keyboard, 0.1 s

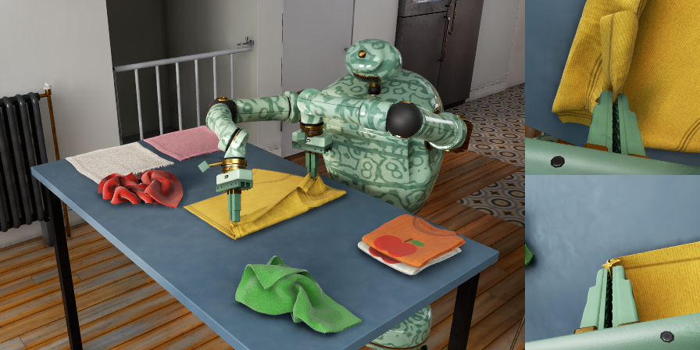R -70 703 1342, 2 83 -56, -57 47 68, 3. L 151 673 1578, 4 100 -3, -80 5 60, 3. Base. Camera 1553, 0 40 92, 100 0 0

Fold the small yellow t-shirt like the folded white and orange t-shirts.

R> f3 k1 l1 x2 L> a4 f8 w4 k1 q1 l1 x1
